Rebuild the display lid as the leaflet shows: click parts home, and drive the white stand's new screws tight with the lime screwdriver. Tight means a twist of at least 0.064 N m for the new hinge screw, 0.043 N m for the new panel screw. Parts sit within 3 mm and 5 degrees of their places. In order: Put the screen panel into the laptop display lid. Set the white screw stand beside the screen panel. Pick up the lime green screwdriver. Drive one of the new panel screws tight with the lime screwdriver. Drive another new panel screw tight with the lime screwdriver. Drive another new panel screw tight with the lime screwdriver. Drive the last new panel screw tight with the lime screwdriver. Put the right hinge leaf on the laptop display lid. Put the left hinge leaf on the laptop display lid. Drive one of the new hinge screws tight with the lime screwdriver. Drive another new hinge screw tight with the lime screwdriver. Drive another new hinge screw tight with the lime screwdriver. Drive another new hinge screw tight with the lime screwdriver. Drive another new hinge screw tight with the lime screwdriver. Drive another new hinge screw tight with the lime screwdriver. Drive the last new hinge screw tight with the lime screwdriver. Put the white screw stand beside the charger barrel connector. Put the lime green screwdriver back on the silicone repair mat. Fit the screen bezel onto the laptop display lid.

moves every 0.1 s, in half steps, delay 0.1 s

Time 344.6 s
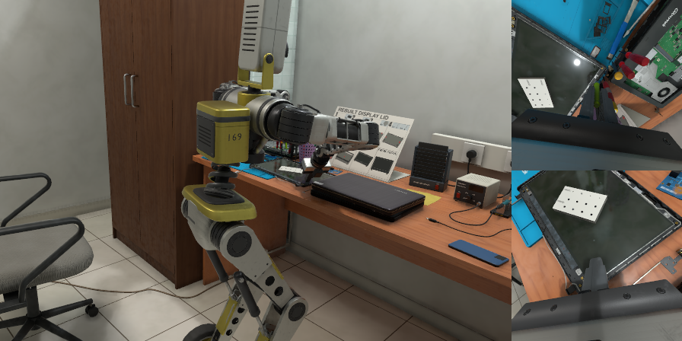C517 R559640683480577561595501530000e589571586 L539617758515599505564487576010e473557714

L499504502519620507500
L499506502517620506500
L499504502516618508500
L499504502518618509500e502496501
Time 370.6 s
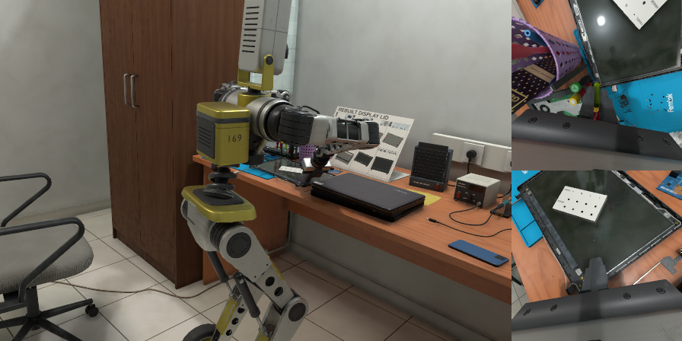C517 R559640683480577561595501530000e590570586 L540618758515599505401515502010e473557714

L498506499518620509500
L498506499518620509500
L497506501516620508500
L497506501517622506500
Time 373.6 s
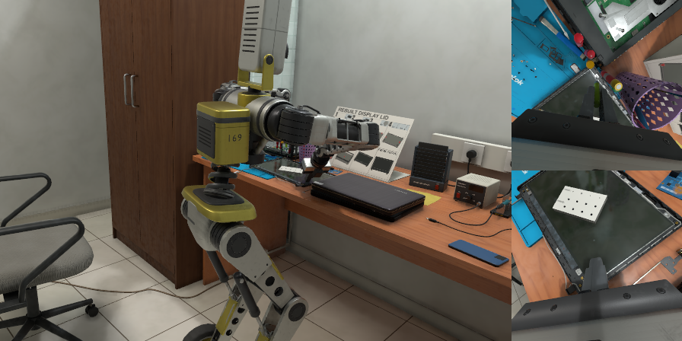C517 R559640683480577561595501530000e590571586 L540615758514599505598486512010e473557714

L500496500483380494500
L500498500483382494500
Re499500502 L500500500483382494500e500494500
L500502500483380494500
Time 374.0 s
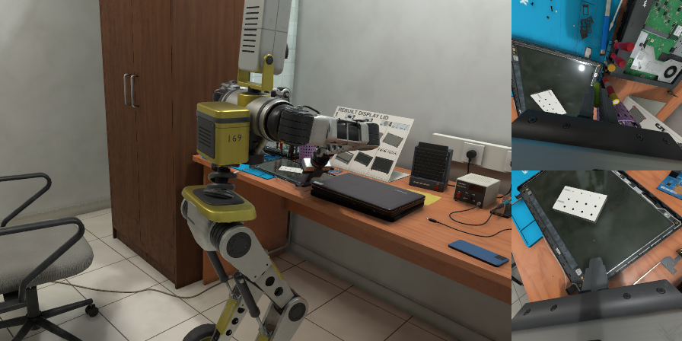C517 R559640683480577561595501530000e590571586 L540614758514599505551488585010e473557714

L500500500483380494500
L500500500483380494500
L500500500483380494500
L502500501482382496500
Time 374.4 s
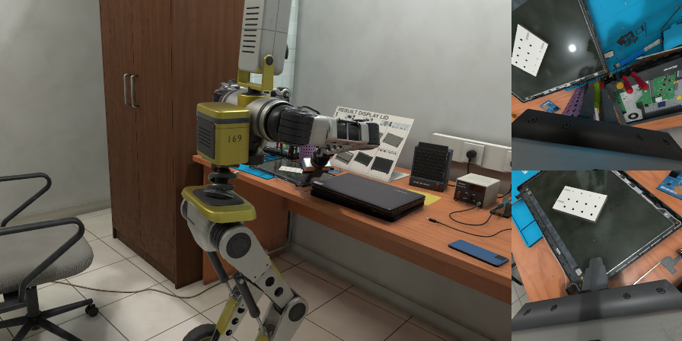C517 R559640683480577561595501530000e590571586 L540614758515599505465500594010e473557714

L500502500482382496500
L501502498483380494500e502494501
L500500500483380494500
L502500501483380494500
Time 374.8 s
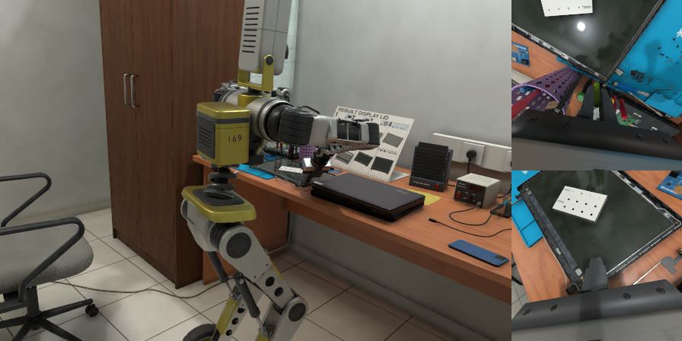C517 R559640683480577561595501530000e589570586 L540615758514599505406512531010e473556714

L502502501483380494500
L502500501483382494500
L499500502483382494500
Re499502502 L499500502482380496500e503494499
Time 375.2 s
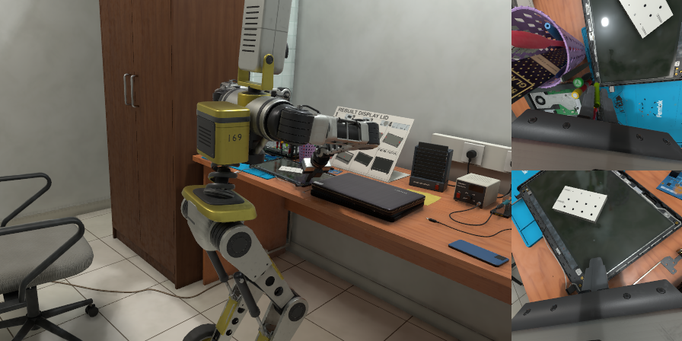C517 R559640683480577561595501530000e589570586 L540614758515599505417515446010e473556714

L500500500482380496500
L502500501483382494500
L500502500483382494500
L499500502483388494500
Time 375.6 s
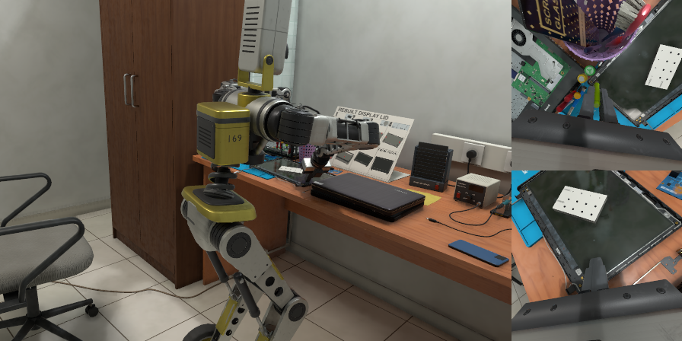C517 R559640683480577561595501530000e590570586 L540615758514599505491506401010e474556714

L500500500489430496500
L500500500496474499500
hold
hold
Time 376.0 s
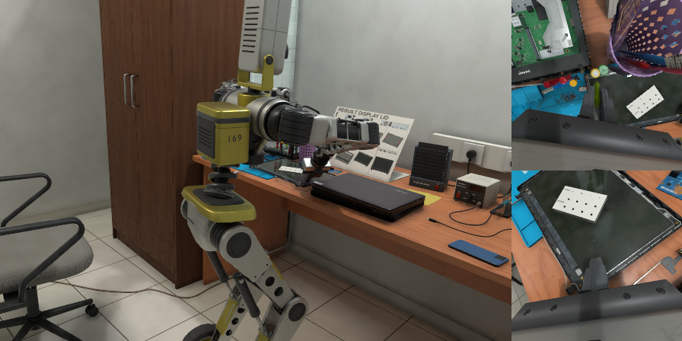C517 R559640683480577561595501530000e590570586 L540615758514599505534500406010e474556714

hold
L500508500
L500514500
L500514500
L500512500
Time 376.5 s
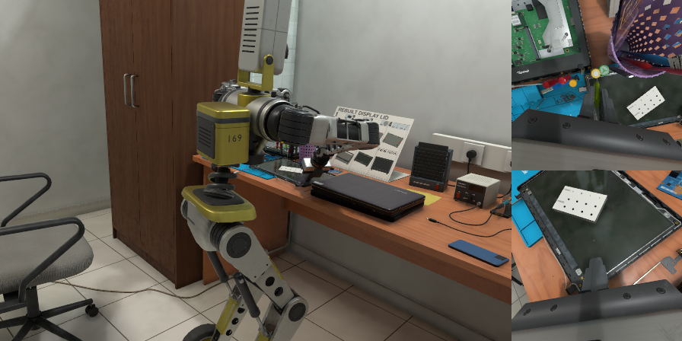C517 R559640683480577561595501530000e590570586 L540616758514599505533500406010e474557714

L500510500
L500506500
L499504502
L499504502500508500500
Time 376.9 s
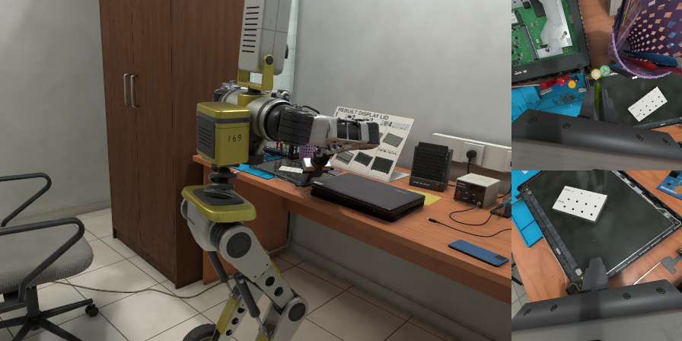C517 R559640683480577561595501530000e590570586 L540618758514599505533500406010e474557714

L502504501508550503500
L502504501515594505500e502496501
L500506500517616506500
L500506500517620506500
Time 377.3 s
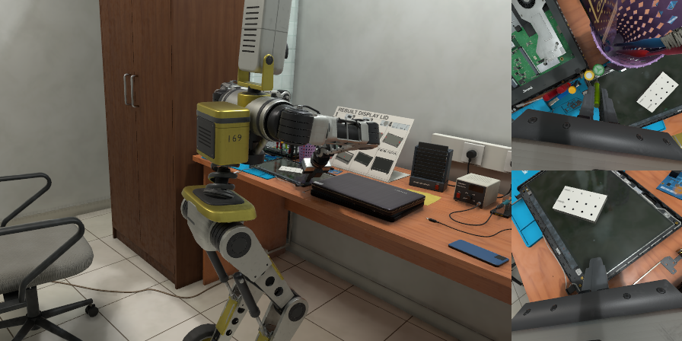C517 R559640683480577561595501530000e589570586 L540618758514599505487507401010e474556714

L500506500517620506500
L500506500517620506500
L500506500517620506500
L498506499517620506500
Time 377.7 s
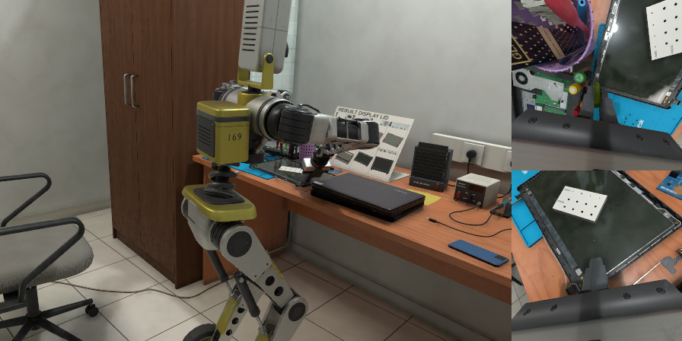C517 R559640683480577561595501530000e589570586 L540618758515599505415515449010e474557714

L498506499517620506500
Re500504500 L498506499517618506500e500496500
L498506499516618508500
L497506501516620508500
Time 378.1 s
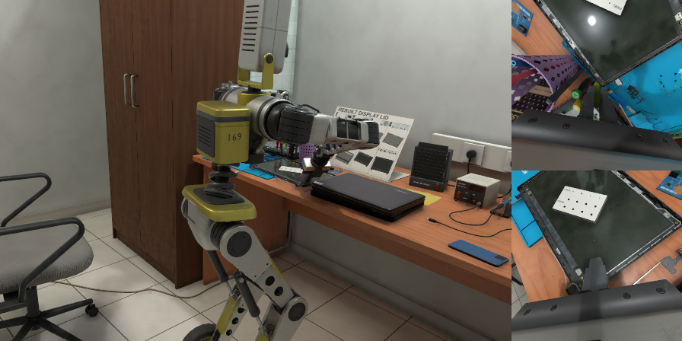C517 R559640683480577561595501530000e589570586 L540618758515599505407512536010e473557714

L497506501516620508500
L497506501517620506500
L497506501519620507500
L497506501519620507500
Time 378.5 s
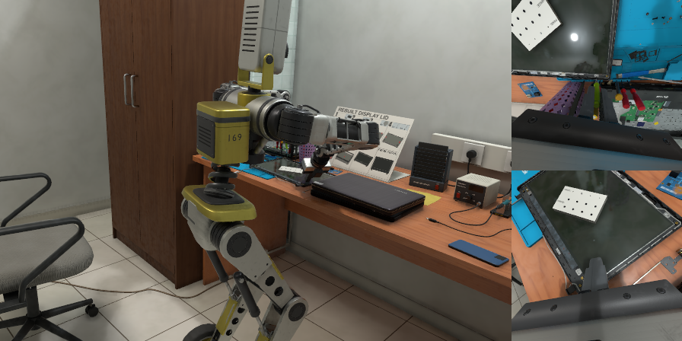C517 R559640683480577561595501530000e589570586 L540618758515599505470500595010e473558714

L497506501518618509500
L497506503516618508500
L497506503516620508500e502496501
L497506503519620507500
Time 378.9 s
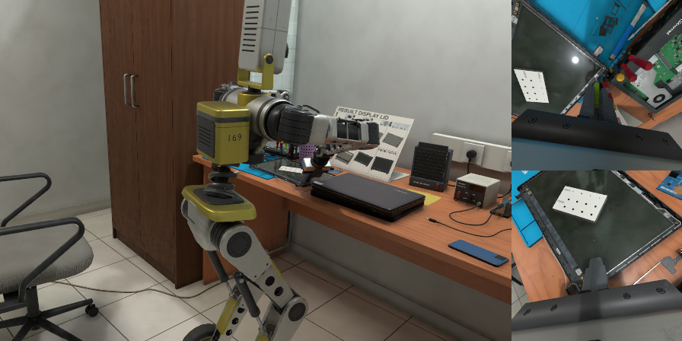C517 R559640683480577561595501530000e589570586 L540618758515599504555488583010e473558714

L499506504519620507500
L499506504518618509500
L499506502518618509500
L499506502519620507500
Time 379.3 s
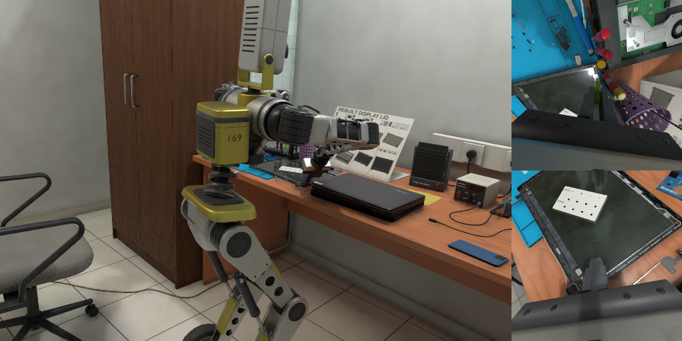C517 R559640683480577561595501530000e589570586 L540618758515599504599485508010e473558714

L499506502519620507500
L499506502517612506500
L499506502511570504500
hold
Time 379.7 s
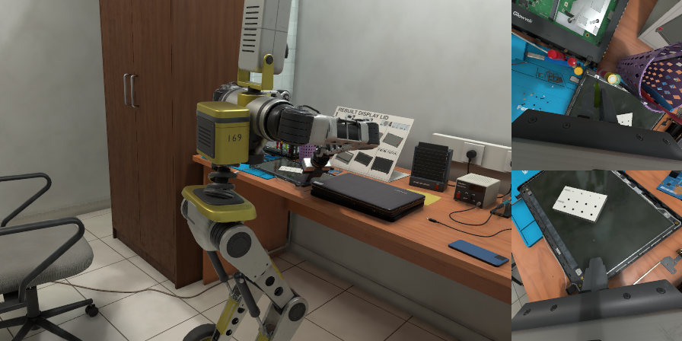C517 R559640683480577561595501530000e589570586 L540618758515599505572492431010e473559714

L499506502501504503500
hold
hold
L497500501
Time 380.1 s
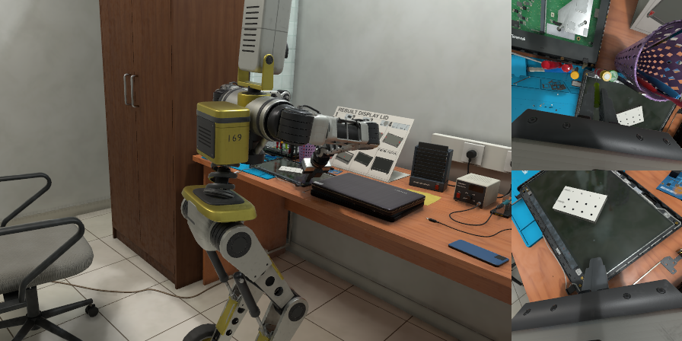C517 R559640683480577561595501530000e589570586 L540618758515599505569493427010e474559714

L497494501498490499500
L499492502492450497500e499490502
L502490501487406495500e501490503
L500492500482384496500e502494501
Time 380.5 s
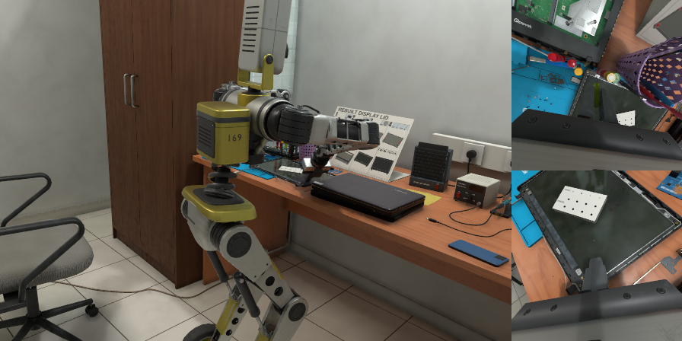C517 R559640683480577561595501530000e589570586 L540616758514599505590489457010e473557714

L500494500483382494500e501498498
L500494500483382494500
L500494500483380494500
L500494500483380494500
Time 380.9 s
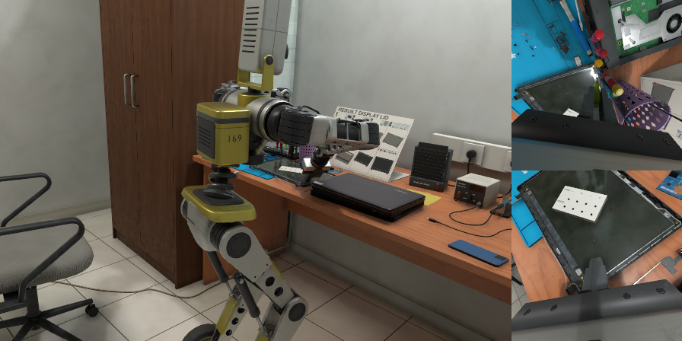C517 R559640683480577561595501530000e590570586 L540615758514599505589485544010e473557714

L500498500483380494500
L500500500483380494500e501496498
L500502500482380496500
L501502498483382494500
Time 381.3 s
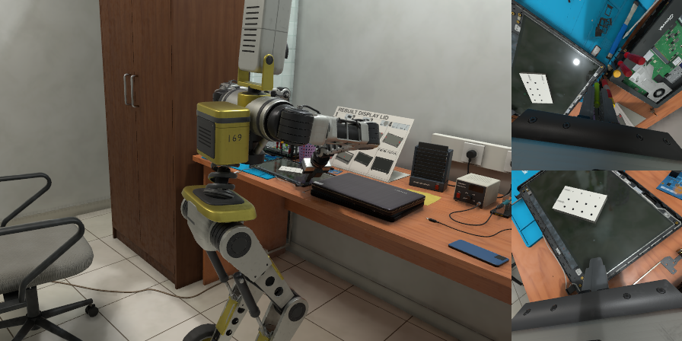C517 R559640683480577561595501530000e589570586 L540614758514599505520492598010e473557714

L501502498483382494500
L500500500483380494500
Re499502502 L500500500483380494500e502494501
L500500500483380494500
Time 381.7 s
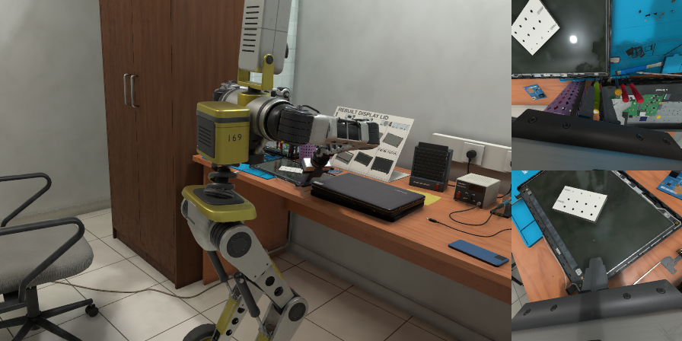C517 R559640683480577561595501530000e590570586 L540615758514599505437505577010e473556714

L502500501483380494500
L501500503483382494500
L502500501483382494500
L500500500482380496500
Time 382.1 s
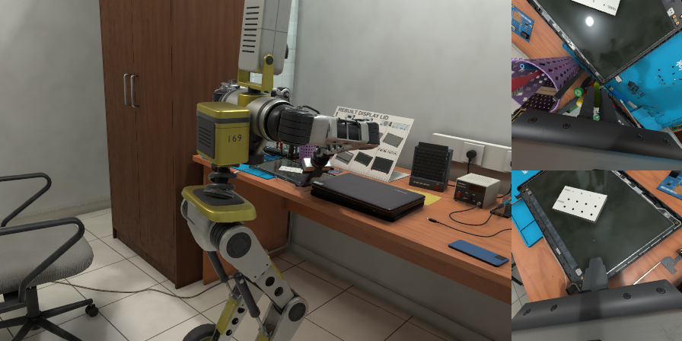C517 R559640683480577561595501530000e590570586 L540614758515599505401515499010e473556714

L500502500482380496500e504494499
L502502501483382494500
L502500501483382494500
L499500502483380494500
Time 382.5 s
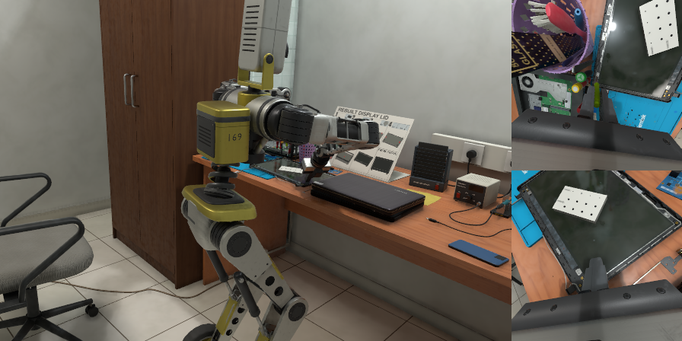C517 R559640683480577561595501530000e589570586 L540614758514599505440513421010e474556714

L499500502483380494500
L499500502483380494500
L500500500483388494500
L500500500489430496500
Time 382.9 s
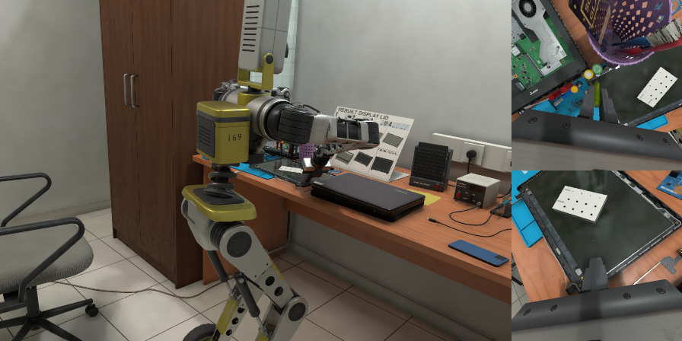C517 R559640683480577561595501530000e589570586 L540614758514599505522502403010e473556714

hold
hold
L500502500500500500500
hold
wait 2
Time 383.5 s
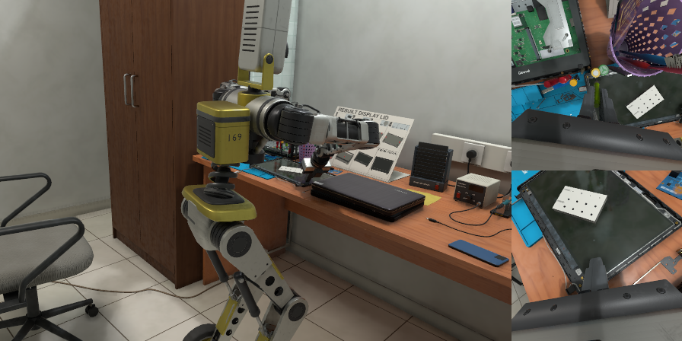C517 R559640683480577561595501530000e589570586 L540615758514599505533500406010e473556714

L502506501
Re500504500 L502514501e503496499
L500516500500498500500
L500510500
L500508500
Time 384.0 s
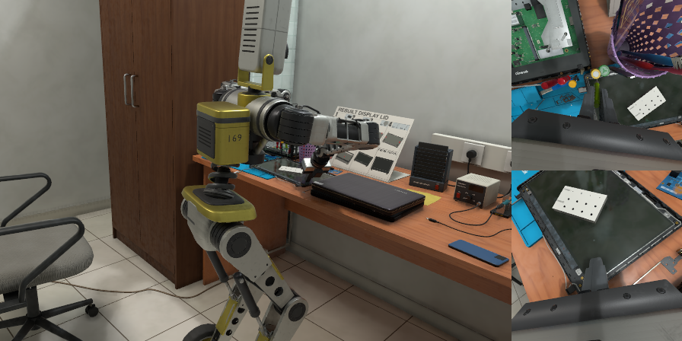C517 R559640683480577561595501530000e590570586 L540617758514599505534500406010e474556714

L500506500
L500504500
L500504500502510501500
L500504500508550503500
